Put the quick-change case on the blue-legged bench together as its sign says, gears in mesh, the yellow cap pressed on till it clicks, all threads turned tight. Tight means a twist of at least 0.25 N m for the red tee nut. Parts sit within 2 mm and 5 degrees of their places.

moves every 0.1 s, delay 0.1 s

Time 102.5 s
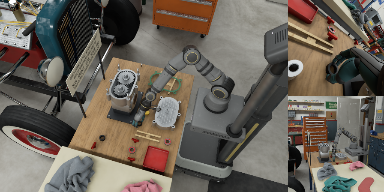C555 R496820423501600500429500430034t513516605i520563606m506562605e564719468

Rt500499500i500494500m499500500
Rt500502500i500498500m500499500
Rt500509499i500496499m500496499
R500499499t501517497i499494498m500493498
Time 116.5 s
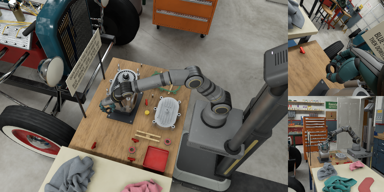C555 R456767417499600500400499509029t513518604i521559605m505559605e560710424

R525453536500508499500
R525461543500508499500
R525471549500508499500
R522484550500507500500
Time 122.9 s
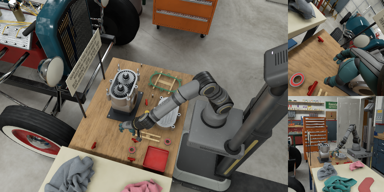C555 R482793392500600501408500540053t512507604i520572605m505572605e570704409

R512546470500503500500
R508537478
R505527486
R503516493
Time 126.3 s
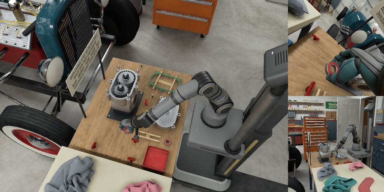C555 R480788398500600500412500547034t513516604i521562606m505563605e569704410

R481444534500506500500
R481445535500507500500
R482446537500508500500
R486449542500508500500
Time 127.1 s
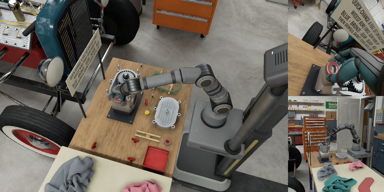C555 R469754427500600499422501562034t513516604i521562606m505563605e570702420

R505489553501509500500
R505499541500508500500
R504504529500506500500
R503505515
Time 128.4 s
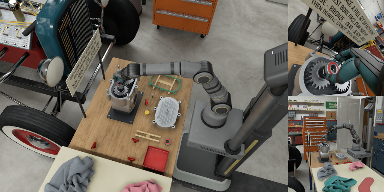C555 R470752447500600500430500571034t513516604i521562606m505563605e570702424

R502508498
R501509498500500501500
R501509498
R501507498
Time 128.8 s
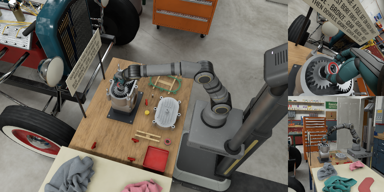C555 R470754447498600500430499571034t513516604i521562606m505563605e571702424

hold
hold
hold
hold
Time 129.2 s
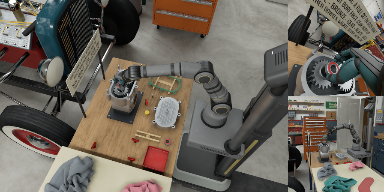C555 R470756447498600499430499571034t513516604i521562606m505563605e571702424

Rt501511498i499494499m500495499
Rt501500500i500499500m500499500
Rt500499500i500501500m500501500
Rt500499500i500502500m500502500
R501502498t500499500i500502500m500502500
Rt500498500i500503500m500503500
Rt500495500i500505500m500505500
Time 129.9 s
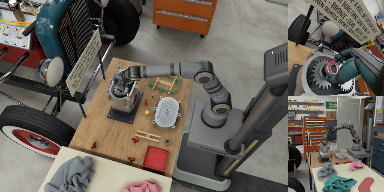C555 R470756447498600499430499571039t513513604i521565606m505565605e571702424

Rt500497500i499504500m500503500
hold
Rm501500500
R501498499
R501494499
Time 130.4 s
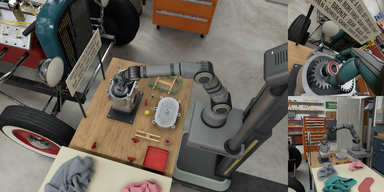C555 R470756447498600499430499571046t513510604i520569606m505569605e571702424

R501489498500500499500
R501487497501500498500
R501489497
hold
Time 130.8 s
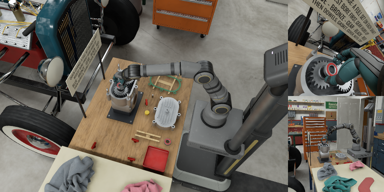C555 R470753447499600499430500571046t513510604i520569606m506569605e571702424

hold
hold
Rt500506500i500495500m500494500
Rt500512500i500489500m500489500
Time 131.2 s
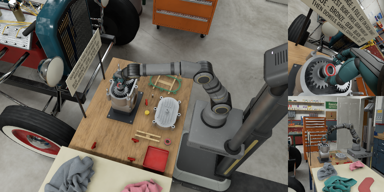C555 R470752446500600500430500571046t513510604i520569606m506569605e570702424

Rt500512500i500488500m500488500
Rt500503500i500498500m500498500
Rt501509498i500496498m500495498
Rt500502500i500497500m500498500
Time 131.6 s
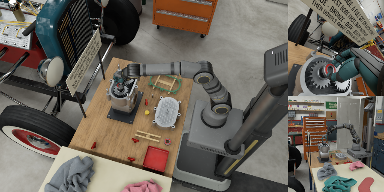C555 R470752446500600500430500571027t513520604i520560605m506559605e570702424

Rt500504499i500495499m500496499
Rt501509498i499493499m499495499
Rt500499500i500499500m499500500
Rt500505499i500498500m500497500
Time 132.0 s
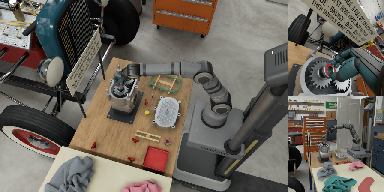C555 R470752446500600500430500571014t513527603i520553604m505554604e570702424

R501502499t499496501i501503501m500502501
R501507499
R501512499t500496501
R501517498
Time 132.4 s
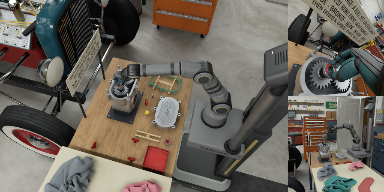C555 R470753446500600500430500571018t513525604i520555605m505555605e570702424

R501519498
R501522498t500498501i500501500
R501521498
Rt500498501m501501501
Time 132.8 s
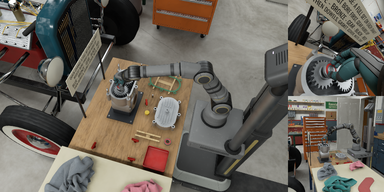C555 R470755447498600500430499571018t513525604i520555605m505555605e570702424

Rt500497501m501501501
Rt500499501
R499502499500500500500t500507498i499497499m500497499
Rt501515496i499493498m499493498
Rt502518494i499491498m499492497
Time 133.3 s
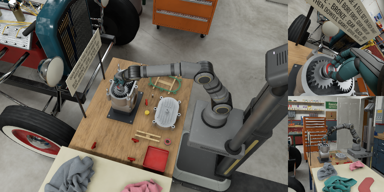C555 R470755446499600500430499571016t513526603i520555605m506554604e570703424

hold
Ri499495499m500497499
R502499498t498483505i501508502m501508503
R502493497500500499500t498483505
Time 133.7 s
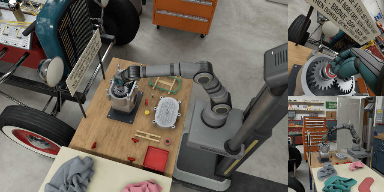C555 R470755447498600500430499571000t514541599i519548603m505547602e570702424

R503486495501501498500t499484505
R504477490501502498500t500487502i500509501m500509501
R505472481501503498500t500486501i500512500m500512500
R509475465501504499500t500483500i500515500m500516500
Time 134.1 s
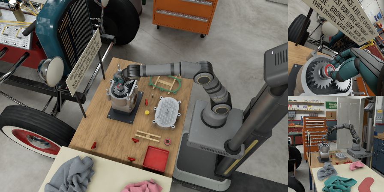C555 R471750445500600500431500572025t513521604i520559605m506558605e571702423

R514483450501505498500
R520497441501506498500
R526510439501507498500t500497500
R531522442501507498500
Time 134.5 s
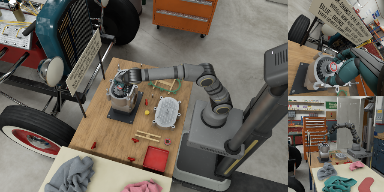C555 R474745432502600501434500575051t513508604i520571605m506572605e572701419

R536530447501507498500
R539536454501507497500
R542540460501508497500
R544543465501508497500
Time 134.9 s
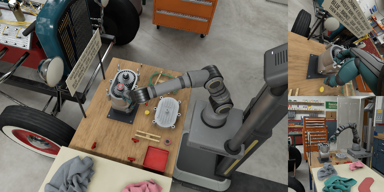C555 R486753414504600502441500581053t513507604i520572605m506572605e578699414

R545545469501508497500
R546547473502508497500
R547548476502509497500
R548549479502509497500
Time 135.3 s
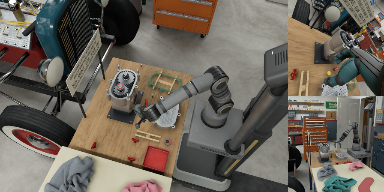C555 R501768404507600503449501586053t513507604i520572605m506572605e582697412

R548549481501509497500
R547549484501509497500
R547550485501510497500
R547551487502510497500
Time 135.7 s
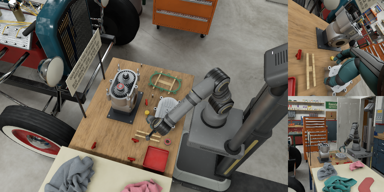C555 R517784398510599504458501591053t513507604i520572605m506572605e582698409

R546551489502510497500
R541549491502509497500
R534546493501508497500
R524537495501507497500
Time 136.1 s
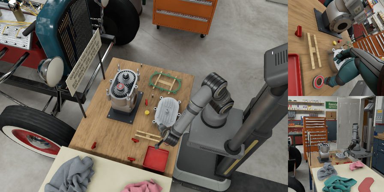C555 R532801394514599505468500595053t513507604i520572605m506572605e579700404

R516528497500505498500
R508516498500503499500
hold
hold
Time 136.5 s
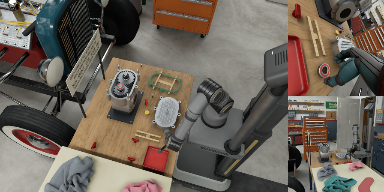C555 R539812393517598505475500597053t513507604i520572605m506572605e574704400

hold
R500505499
R500509499
R500515499
R500518499
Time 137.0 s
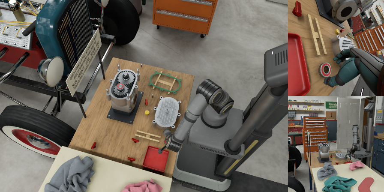C555 R539813393517598504475500597053t513507604i520572605m506572605e574705399

R500518499
R500515499t500503500i500497500m500497500
R500510499t500506500i500495500m500495500
R500506499i500495500
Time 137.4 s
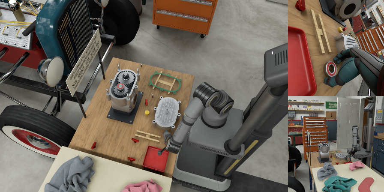C555 R539819393517598505475500597052t513507604i520571605m506572605e571708397

Rt500505500i500495500m500495500
Rt500504500i500495500m500495500
Rt500504500i500495500m500495500
Rt500504500i500495500m500495500
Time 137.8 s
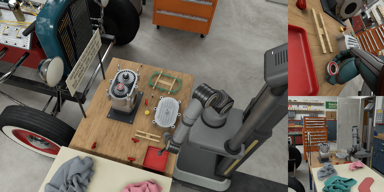C555 R538820394517598505475499597041t513513604i520568605m506566605e570708397

Rt500499500i500495500m499500500
Ri500495500m500501500
Ri500495500
R501501498i500495500
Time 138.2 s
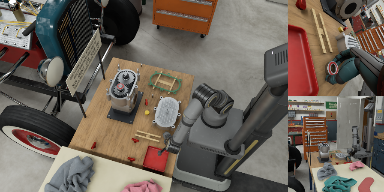C555 R538820394517599505475499597040t513513605i520566605m505565605e570708397

R501495498i500495500
R500487499i500495500
R496475503t500505500i500499500m500498500
R490467507500499500500t501514498i499496499m500494499
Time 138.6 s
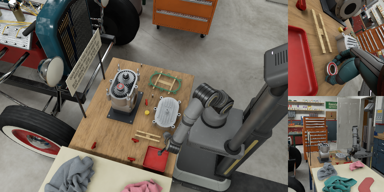C555 R538818393517598505475500597039t512511605i520562606m506565605e572706398

R479462516500498500500t502521496i499492498m499490497
R469461524500497500500t502521495i499490498m499489497
R462460532500497500500t499498501i501497501m500498501
R465464530t499495503i501499501m501499502
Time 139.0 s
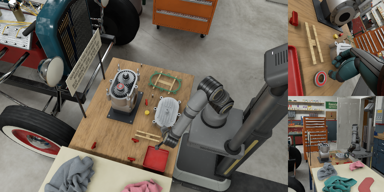C555 R532807398517599505473500596013t514530602i519555604m505556603e576702403

R477477520501498500500t498494503i501499501m501499502
Rt499500501i500496500m500496500
Rt500504500i500496500m500495500
Rt500504500i500496500m500495500
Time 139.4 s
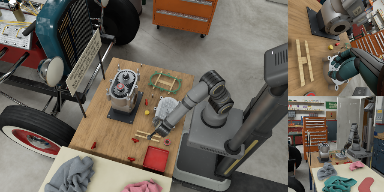C555 R523797406517598505471500596015t513525604i520553605m506554605e578700408

Rt500504500i500495500m500496500
Rt500504500m500495500
Rt500504500i500495500m500495500
Rt500504500i500495500m500495500
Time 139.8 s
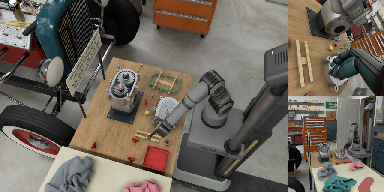C555 R523797406517598505471500596006t513530604i520547605m506549605e578700408

Rt500497500i500501500m500503500
R505502495500499501500t500491500i500511500m500511500
R511506490499498502500t500485500i500517500m500516500
R521513482498496505500t500482500i500520500m500518500
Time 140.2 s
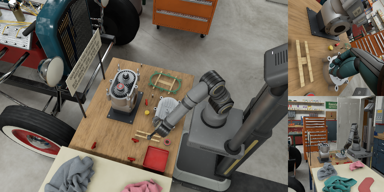C555 R523798405516599505470500595011t513528604i520550605m506552605e578700408

R529520475497495507500t500481500i500519500m500518500
R533527472497493509500
R533531472496493510500t500492500
R526530478497493508500
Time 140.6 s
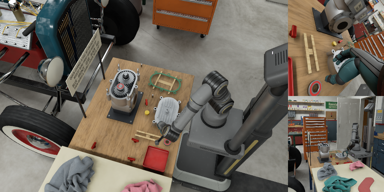C555 R532804398508600503464500593050t513508605i520570606m506571605e581699405

R518525484497495506500
R510516492498497504500
R505508496
hold
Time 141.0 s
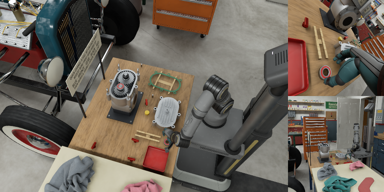C555 R538812393501600500459500591053t513506605i520572605m506572605e581700402

hold
hold
R500505499
R500509499
R500515499
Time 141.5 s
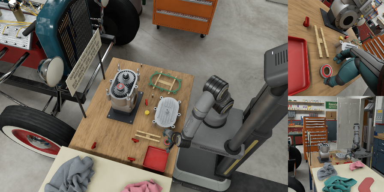C555 R538813393500600500459500591053t513506605i520572605m506572605e581700402

R500518499501500500500
R500518499
R500516498t500503500i500498500m500497500
R500510498t500505500i500495500m500495500
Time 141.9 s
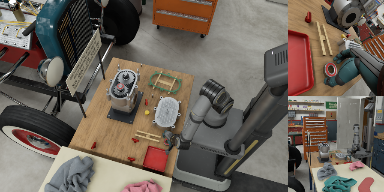C555 R538818393500600500459500591053t513506605i520572605m506572605e577703399

R500506499t500505500
R501503499t500505500i500495500m500495500
Rt500504500i500495500m500495500
Rt500504500i500495500m500495500
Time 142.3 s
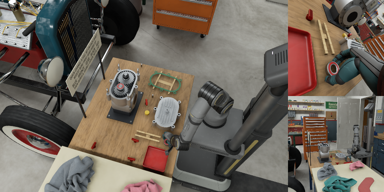C555 R538820393500600500459500591043t513511605i520566605m506566605e576705397

Rt500504500i500494500m500495500
Rt500504500i500494500m500495500
Rt500499500i500497500m500501500
Rt500508499i499497499m500497499
R500500499t501516497i499494498m499494498
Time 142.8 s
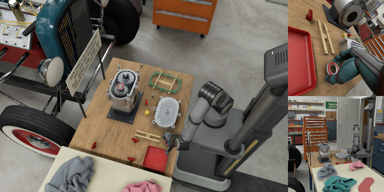C555 R538820393500600500459500591037t513512605i521562606m506562605e576705397

R500494499t501519496i499492498m499492497
R499486499t501515498i499494499m500494499
R495474501t501515497i499492498m500492498
R487465503
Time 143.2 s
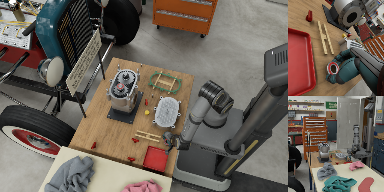C555 R538819393500600500459500591035t513515604i520561605m505562605e577704398

R473459508
R462457513t501518496i499491498m500491497
R455457519t501520495i499490498m500490497
R453457523t501521495
